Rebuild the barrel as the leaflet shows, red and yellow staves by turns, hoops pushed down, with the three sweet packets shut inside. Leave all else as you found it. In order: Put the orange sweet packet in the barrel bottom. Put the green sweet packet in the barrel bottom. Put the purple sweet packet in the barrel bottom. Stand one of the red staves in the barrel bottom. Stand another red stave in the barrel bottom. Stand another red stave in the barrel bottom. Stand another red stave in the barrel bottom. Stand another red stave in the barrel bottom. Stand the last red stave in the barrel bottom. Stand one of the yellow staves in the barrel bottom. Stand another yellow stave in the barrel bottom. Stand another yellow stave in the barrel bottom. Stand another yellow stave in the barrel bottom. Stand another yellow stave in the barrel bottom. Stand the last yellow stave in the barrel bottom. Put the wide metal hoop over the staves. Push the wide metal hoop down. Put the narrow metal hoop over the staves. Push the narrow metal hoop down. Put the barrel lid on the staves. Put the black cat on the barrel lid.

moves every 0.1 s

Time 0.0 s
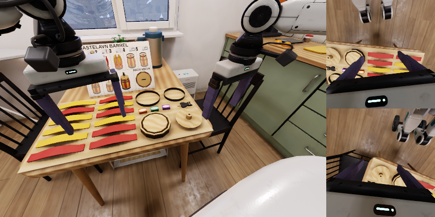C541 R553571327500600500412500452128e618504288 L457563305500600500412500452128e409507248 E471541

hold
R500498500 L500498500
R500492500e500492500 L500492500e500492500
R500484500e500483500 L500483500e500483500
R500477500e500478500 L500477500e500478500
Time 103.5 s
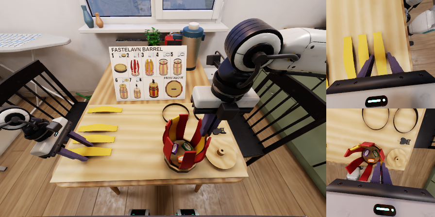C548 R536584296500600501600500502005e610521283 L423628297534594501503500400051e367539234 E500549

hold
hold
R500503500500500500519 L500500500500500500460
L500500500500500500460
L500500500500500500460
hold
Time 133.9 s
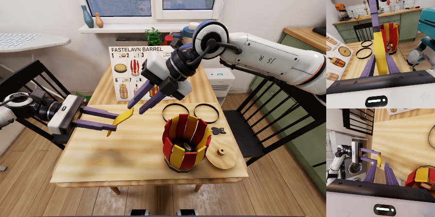C548 R481571310433575497574567502030e596536292 L462589309593538503504500400038e369546241 E500549

R500500500
hold
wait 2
R494506499
R489511498
R489513499501500501500
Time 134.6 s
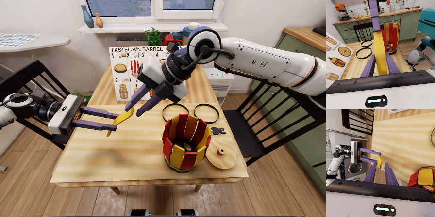C548 R478574309433575497574567503030e595537293 L462589309593538503504500400038e369546241 E500549

R491511500
R494506499
hold
hold
R501500500500500500470
hold
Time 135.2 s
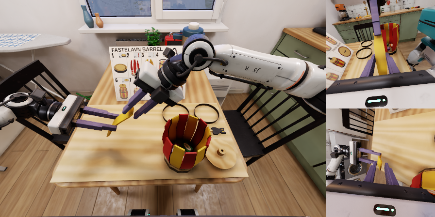C548 R475576309433574498574567503030e593538294 L462589309593538503504500400038e369546241 E500549

hold
hold
hold
hold
L500500500500500499520
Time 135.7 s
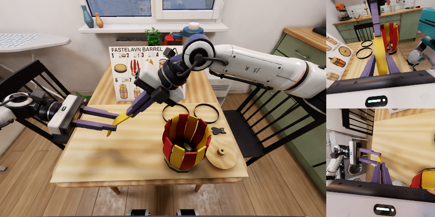C548 R476576309433574498574567503005e593538294 L462589309592538504504500400038e369546240 E500549

hold
R500500500500500500500
hold
hold
hold
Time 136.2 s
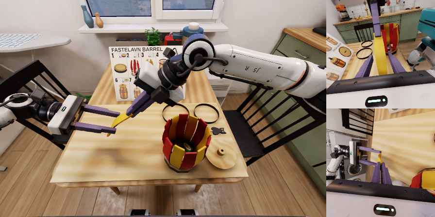C548 R476576309433574498574567503005e593538294 L462589309593537504504500400058e369546240 E500549

R501500500500500499500 L498500499
R504502500500500496500 L488496499500501501500
R508504500500500492500 L479491498501502503460
R512505496500500487500 L481492496502504508460
R515504492500500484500 L488495494503505513460
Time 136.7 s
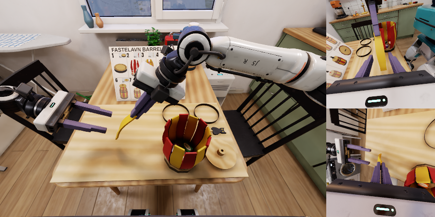C548 R480578308445583498583555503005e591534295 L455586308589545501499503400056e368543238 E500549

R517501488501500483500 L494498493504506516500
R517498484501500483500 L497500494504507516460
R517497483500500484500 L499500494504507515476
R517497484500500483500 L499500494504507515500
R519496485500500483500 L499500494504507516500
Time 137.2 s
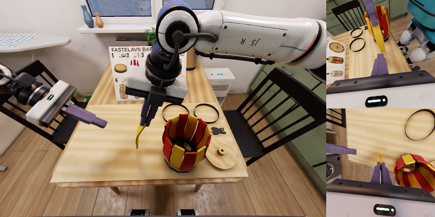C548 R490577300474597500597526503005e583521296 L453586304571570495485508401000e369540241 E500549

R520495487500500483500 L498499495504507516500
R521496489500500484500 L498499495504506515500
R521498490501500485500 L497499495504506515500
R521501493500500490500 L497499495504507515500
R521504496500500495500 L498498495504507516500
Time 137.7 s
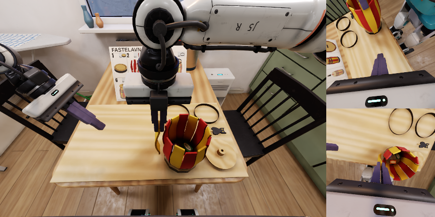C548 R501576295499600500600501503005e577512296 L452586301547588494470509405000e371539249 E500549

R515505499 L498498495503507516500e507493519
R507504500 L498498495503507515500
L497498495504507515500
L497498495504506515500
L497497496504506515500
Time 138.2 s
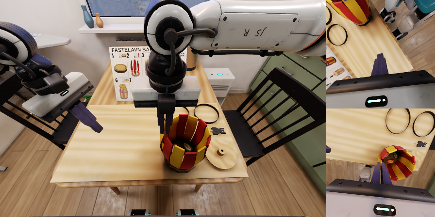C548 R504577294500600500600500503005e580513295 L450584299518598496456505410000e376536260 E500549

L497497496504507515500
L498498497503506513500
L498498498502504509500
L499499499501502505500
L499500499
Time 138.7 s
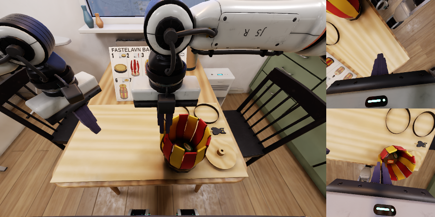C548 R504577294500600500600500503005e580513295 L449583298500600500449500414000e382534269 E500549

hold
hold
R505502500 L501500500
R510504500499500499500
R508504500
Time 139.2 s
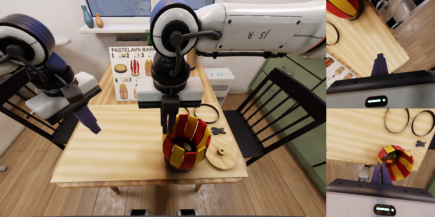C548 R507578294500600500600500503005e581514295 L449583297500600500449500414000e382534269 E500549

R502505500
R500507500
R500510499
R500513500
R500514500
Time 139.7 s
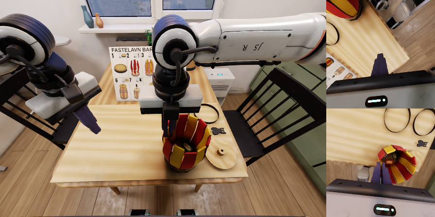C548 R507584295500600500600500503005e582516296 L449583297500600500449500414000e382534269 E500549

R500509500
hold
R500503500
hold
R500503500500500500519
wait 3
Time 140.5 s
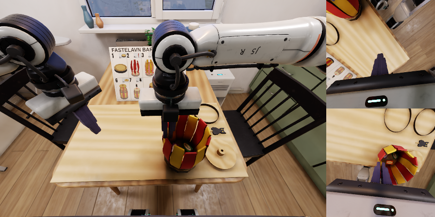C548 R507585294501600500600499503006e582517296 L449583297500600500449500414000e382534269 E500549

hold
hold
R500497500
R500486500
R502476503
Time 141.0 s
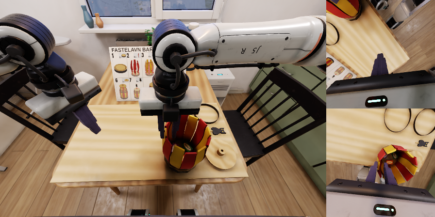C548 R507583294500600500600500503024e582516296 L449583297500600500449500414000e382534269 E500549

R509475514500500500497
R517481527
R523491536
R527499540
R527502541
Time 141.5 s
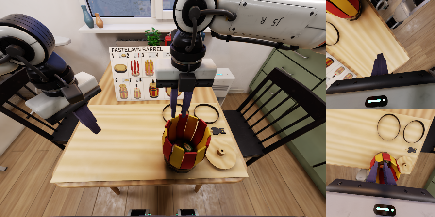C548 R517575310500600499600500503021e589515293 L449583297500600500449500414000e382534269 E500549

R527501541
R527503542
R526507541e506503498
R523516538
R519525535
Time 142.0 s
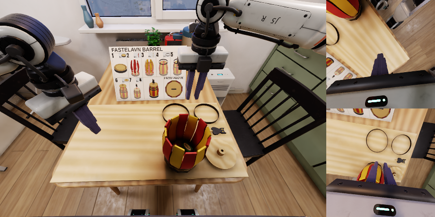C548 R531579332500600499600500503021e594518292 L449583297500600500449500414000e382534269 E500549

R513536528
R508543522
R505546519
R504546518
R505546517501499500500
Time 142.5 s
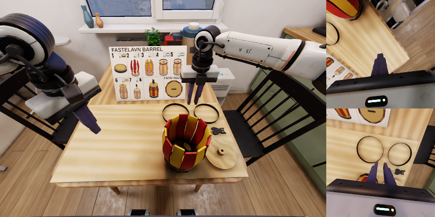C548 R536602345501600499600500503021e591530295 L449583297500600500449500414000e382534269 E500549

R505545517
R504537514
R502526510
R501513506
hold
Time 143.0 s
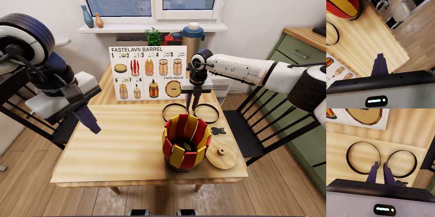C548 R538619352500600499600500504021e586539296 L449583297500600500449500414000e382534269 E500549

R500500500
hold
R500501500
R499509500
R499517500
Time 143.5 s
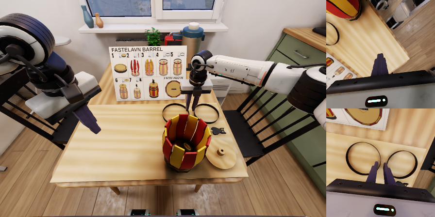C548 R538621352500600500600500504021e586540296 L449583297500600500449500414000e382534269 E500549

R500520500501501500500
R501518500
R500510500
R500503500
hold
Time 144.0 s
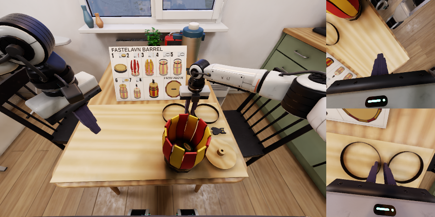C548 R538628352500600501600500503021e585543296 L449583297500600500449500414000e382534269 E500549

R500500500500500501479
hold
hold
hold
hold
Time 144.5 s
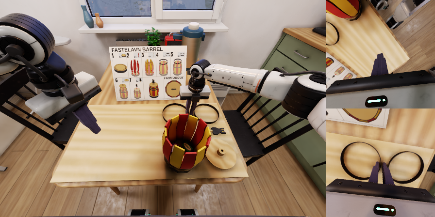C548 R538628352500600501600500503003e586544296 L449583297500600500449500414000e382534269 E500549

hold
R500497500 L501500500
R500485500 L507499499501505499500
R500471499 L514497499501510498500
R500459496 L519496498501514497500
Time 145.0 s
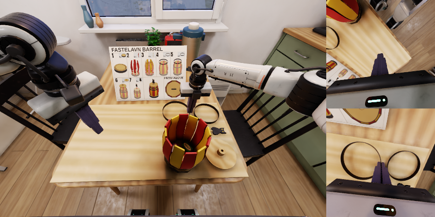C548 R538621351500600501600500503002e587540295 L453583297502600501443502418000e383534270 E500549

R500451493 L523496498502517497500
R500448491 L525496498502518497500
R500449489 L526496498502517497500
R500449489 L525496498502517497500
R500449488 L525496498502518496500e512497511
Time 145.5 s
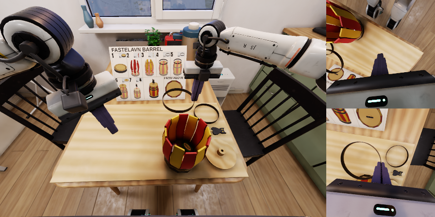C548 R538593346500600501600500503002e593527294 L466580296508600503419508442000e390534278 E500549

R500450486 L525496498502518496500
R501454482 L525496498502518497500
R501468473499500501500e513481490 L525495498502517497500
R502483464498500502500e521490487 L525495498502517496500
R503494459497500503500 L525496497502518496500
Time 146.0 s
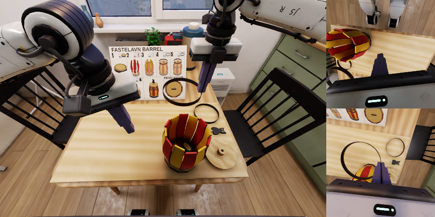C548 R539573333498600500600502503002e600517289 L480578295515599502405515473000e399533285 E500549

R503500458497500503500 L525496497502517497500
R503503457498500503500 L520497498502514497500
R503504456498500503500 L515497499501510498500
R502504456497500503500 L508498499500505499500
R502504458497500503500
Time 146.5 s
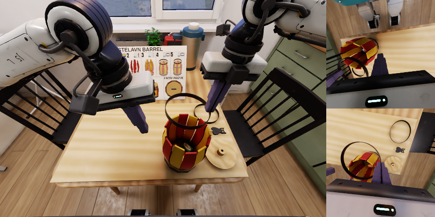C548 R541574309493600498600507503002e613519280 L490576294520598500402520496000e405534289 E500549

R502503463498500503500
R501502471498500502500
R500503483
R500503495499500501500
R500502500
